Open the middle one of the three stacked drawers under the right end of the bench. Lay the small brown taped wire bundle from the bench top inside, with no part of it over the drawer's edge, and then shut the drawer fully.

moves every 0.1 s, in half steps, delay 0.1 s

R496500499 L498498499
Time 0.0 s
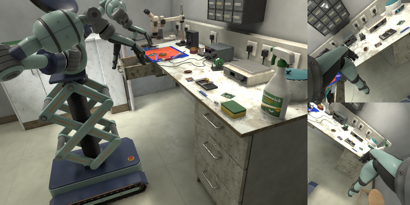C529 R467565457499600500595501531096t515488623i521606624m504606625r487607622e375539404 L473574566500600500405500470096t515512623i521394624m504394625r487393622e418515634

R502512499501498498500
R510532501502494494500
R520556503503488490500 L496500499
R528576505504484486500
R533590509502482484500
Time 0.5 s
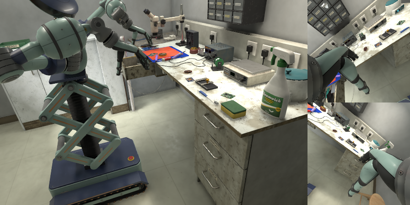C529 R471576458505600502592494538096t515488623i521606624m504606625r487607622e374542404 L473574566499600500405499470096t515512623i521394624m504394625r487393622e418515634

R533596507502482484500
R535598507504482485500
R540596506505484483500
R547592504505486483500
R551590501504490485500
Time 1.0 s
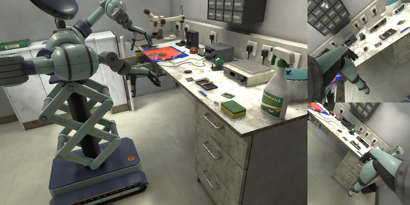C529 R483602460519598507584480551096t515488623i521606624m504606625r487607622e381545402 L473574566500600500405500470096t515512623i521394624m504394625r487393622e418515634

R558586499506494487500
R566580495506498487500
R573572491506504487500
R578566488507510488500
R585558485507514489500
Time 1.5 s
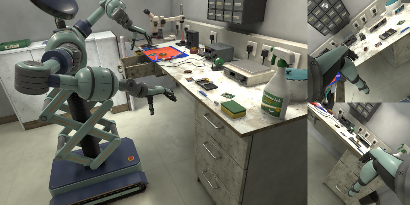C529 R501623459530595512581468549096t515488623i521606624m504606625r487607622e400555401 L473574566500600500405500470096t515512623i521394624m504394625r487393622e418515634

R589550484508518492500
R590542483508520492500
R584532481508522494500
R573522482506520493500
R556514486505516495500
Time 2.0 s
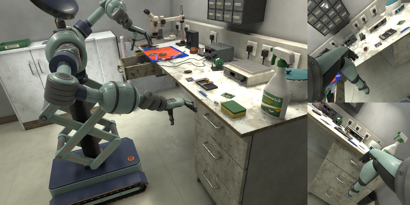C529 R523635455537592513586461533096t515488623i521606624m504606625r487607622e417565404 L473574566500600500405500470096t515512623i521394624m504394625r487393622e418515634

R534506490503510497500
R514500495501506498500
R502498499
hold
hold
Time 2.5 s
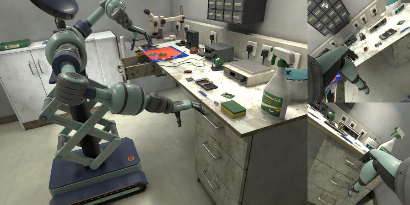C529 R528636454539591513587459529096t515488623i521606624m504606625r487607622e421565406 L473574566500600500405500470096t515512623i521394624m504394625r487393622e418515634

L498500499
R498506499e523508508 L498506499e508520502
R498516499e523520508 L496518499e508530502
R498528499e521532508 L496528499e506542502
R497538497e521540508 L499536498e508550502
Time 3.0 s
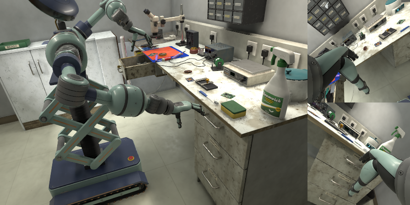C529 R528640454539591512587459529096t515488623i521606624m504606625r487607622e422568406 L473578566499600500405499470096t515512623i521394624m504394625r487393622e418519634

R498546499e524542511 L499546498e510556501
R498552499e528542512 L498552499e512558501
R498544499e524542511 L498544499e508554502
R497542497e521542508 L498540499e508554502
R498536499e521542508 L496536499e506552502
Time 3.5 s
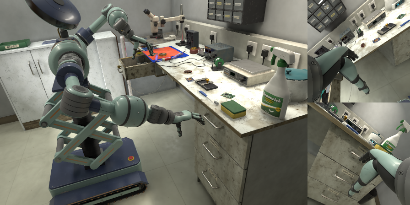C529 R528652454539591513587459528096t515488623i521606624m504606625r487607622e422579406 L473590566499600500405499470096t515512623i521394624m504394625r487393622e419530634

R498540499e523542508 L496540499e506554502
R498540499e521544508 L498542499e506554502
R498544499e521544508 L498544499e508558502
R498542499e521544508 L496540499e506556502
R498540499e521544508 L496540499e506556502
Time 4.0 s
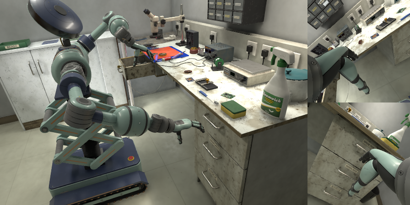C529 R528664454539591512587459528096t515488623i521606624m504606625r487607622e422591406 L473602566499600500405499470096t515512623i521394624m504394625r487393622e418542634

R498540499e519544507 L498544499e506556502
R496542499e519544507 L498544499e508556502
R498542499e521542508 L498542499e508554502
R498542499e521542508 L498540499e508554502
R498540499e519542507 L498542499e506554502
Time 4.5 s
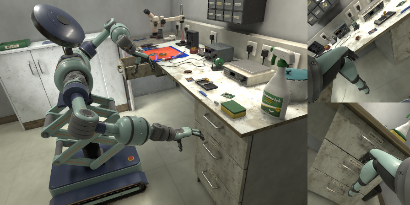C529 R528676454539591512587459528096t515488623i521606624m504606625r487607622e423603406 L473614566499600500405499470096t515512623i521394624m504394625r487393622e418553634

R498540499e519542507 L498542499e506554502
R498538499e519542507 L497540497e506552500
R498538499e519542507 L497538497e506552500
R498538499e517542507 L498540499e506554502
R498536499e517542507 L498538499e506554502
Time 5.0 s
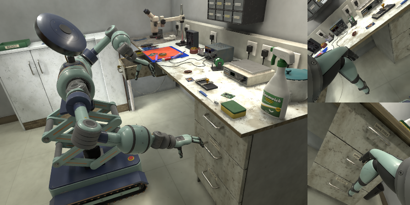C529 R528687454539591512587459528096t515488623i521606624m504606625r487607622e423614406 L473625566499600500405499470096t515512623i521394624m504394625r487393622e418565634

R498528499e513540506 L498530499e504548501
R498518499e513528506 L498518499e504536501
L498508499
hold
hold
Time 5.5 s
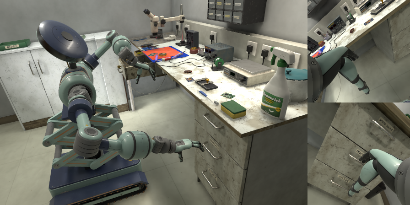C529 R528691454539591513587459528096t515488623i521606624m504606625r487607622e422620406 L473629566500600500405500470096t515512623i521394624m504394625r487393622e418570634

hold
hold
R512498503498500506500
R527498509497500512500
R538494514496500514500
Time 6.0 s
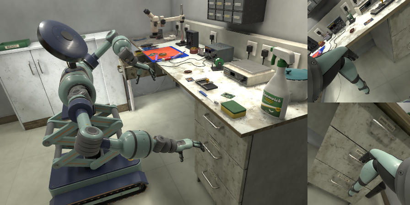C529 R530692455535593512588463529096t515488623i521606624m504606625r487607622e425620407 L473629566500600500405500470096t515512623i521394624m504394625r487393622e418570634

R541494515496500515500
R546494514493500517500
R548502513493500519500
R546512514493500519500e589468563
R532526511497500512500e570490554
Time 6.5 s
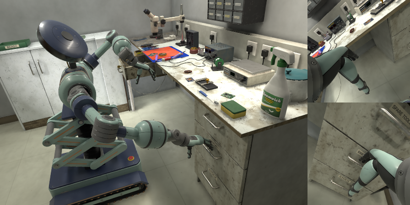C529 R542692459520598507593479531096t515488623i521606624m504606625r487607622e442612417 L473630566500600500405499470096t515512623i521394624m504394625r487393622e418570634

R511542507e546518535
R501542502500500500500e531528523
R497540503m500505499e526528519
R478528498m500506499e499530502 L498500499
R451514489m500508499e472530480
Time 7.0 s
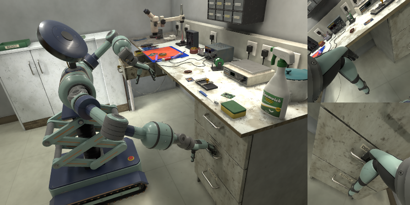C529 R543701459519598506593480531096t515488623i521608623m504604626r487607622e445618419 L473630566499600500405499470096t515512623i521394624m504394625r487393622e418571634

R419508476m500505499
R393510465i500489505m500500499
R376516459i500483507m500498500
R375516458i500480508m500497501r500493502
R375516458i500478509m500497501
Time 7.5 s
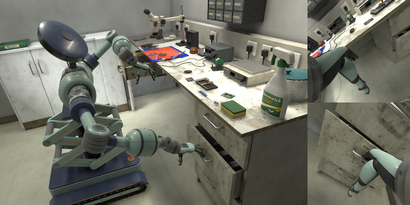C529 R522700453519598507593479531096t515488623i521617619m504608625r487612620e424620407 L473629566499600500405499470096t515512623i521394624m504394625r487393622e418570634

R375516458i500477509r501492503
R376516461i501474509r501492503
R376518461i501473509r501492502
R374520460i501472508e404496489
R374520460i501473508m500501500e406488494
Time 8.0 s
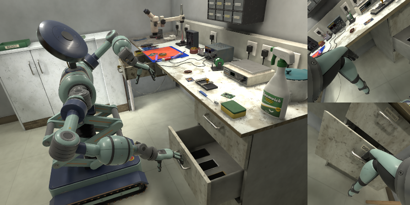C529 R494699444521598507593478531096t515488623i521611622m504606625r488604622e396619400 L473629566499600500405499470096t515512623i521394624m504394625r487393622e418570634

R376522461i501473507r500499501e411480499
R380522462i501473507
R401522467i501474506r500501500
R424520475
R452500485r500502499
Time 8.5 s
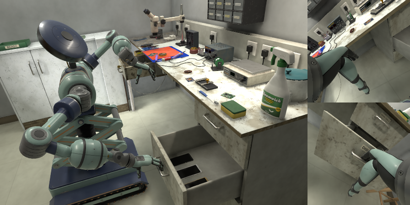C529 R472699437521597507593478530096t515488623i521608623m504606625r488604623e374613402 L473629566500600500405499470096t515512623i521394624m504394625r487393622e418570634

R473476491r500503499
R489446493497500503500 L498498499
R494422492499502498500i500482504
R498404485503508488500i499487502
R507394481507510483500i500508499
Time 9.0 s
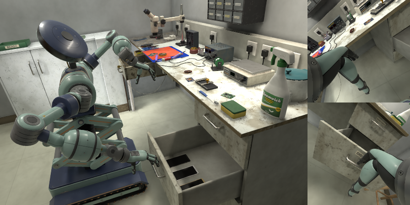C529 R470684435522597506593477528092t515488623i522584629m504606625r488607622e370597405 L473629566499600500405499470096t515512623i521394624m504394625r487393622e418570634

R533402492506508485500i499519496
R563420513503502488500i500521495
R583444530502496494500
R587462538501494498500i500506498
R572476534500494500500
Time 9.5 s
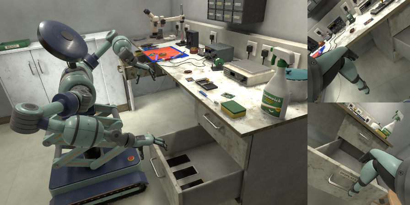C529 R487666439530595509591469526096t515488623i521601626m504606625r488607622e379590405 L473629566499600500405499470096t515512623i521394624m504394625r487393622e418570634

R550482522
R526490511
Ri500503499
hold
hold
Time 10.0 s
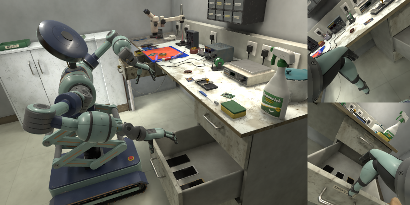C529 R494664442530595509591469527096t515488623i521605624m504606625r488607622e386591404 L473629566499600500405499470096t515512623i521394624m504394625r487393622e418570634

hold
hold
R497498497
hold
R497498497
hold
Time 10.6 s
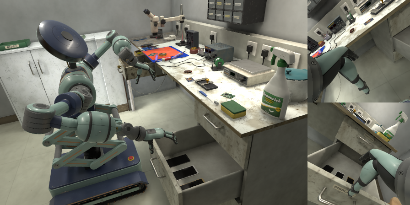C529 R494664442530595509591469527096t515488623i521606624m504606625r488607622e386590404 L473629566499600500405499470096t515512623i521394624m504394625r487393622e418570634

hold
hold
Re514516493
Re514522493
Re509534490
Re509538490
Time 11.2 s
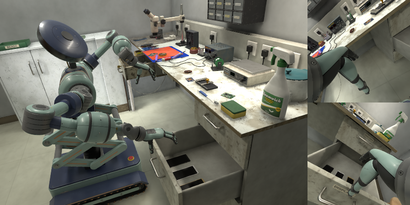C529 R494664442530595509591469527096t515488623i521606624m504606625r488607622e385593404 L473630566499600500405499470096t515512623i521394624m504394625r487393622e418570634

Re506546487
Re509544490
Re507548489
Re512542493
R498496499500498500500
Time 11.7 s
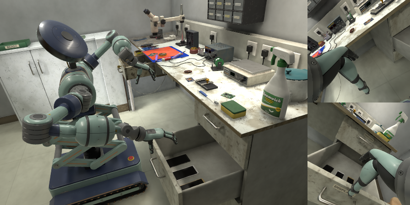C529 R494664442530595509591469527096t515488623i521606624m504606625r488607622e382602402 L473629566499600500405499470096t515512623i521394624m504394625r487393622e418570634

hold
R499498498
hold
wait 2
Ri499500500m500493500r500499500
Ri497500500m500470495r500480501
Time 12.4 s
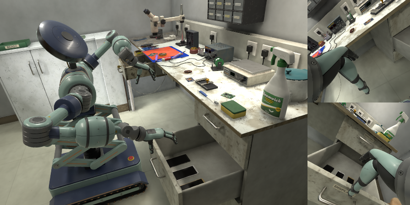C529 R494664442529595510591469528096t515488623i521606624m504605625r488606622e382602402 L473629566499600500405499470096t515512623i521394624m504394625r487393622e418570634

Ri496500500m501446475r501448487
Ri495500500m502449459r502438457
Rm502470457r502459447
hold
Rr501498487
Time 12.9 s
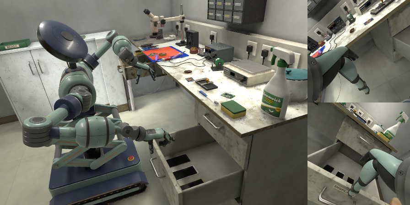C529 R494664442529595510591469528072t515488623i515605624m506544578r490540571e382602402 L473629566499600500405499470096t515512623i521394624m504394625r487393622e418570634

Rm500500496r500500495
Ri500497501
R501490511498498499500t500504501i500491502m500500499
R507478527498494501500t500507502i500488502e536516495
R518462550495488505500t500510501i500487499e557516495
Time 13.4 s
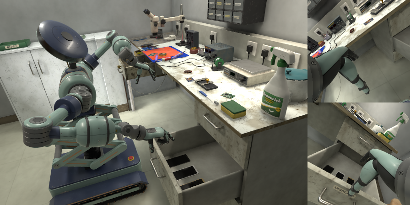C529 R494662445529595509590470530064t515491624i515597626m506544574r490540567e383603401 L473629566500600500405499470096t515512623i521394624m504394625r487393622e418570634

R525448569492484506500t500510501i500489493e574520493
R528442582490482506500t500510499i500490488
R529436584490482506500t500509494i500492487
R529438586490480506500t500510488i500496492
R529438586492480506500t500510484i500497494
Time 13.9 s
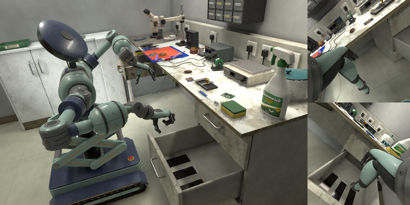C529 R502647465522597505586478546038t516508619i515580611m506543574r490540567e403608401 L473630566499600500405499470096t515512623i521394624m504394625r487393622e418570634

R528438588493480504500t501509496i501496498r500500499
R528440590491480504500t500511501i502488495m500500497r500500497
R528442588491480504500t500501497i500501500m499500500r501500500
R528442588491480502500t500504493i500498499m500500499r500500499
R526444590491480502500t500496494i499507501m500500502r500500501
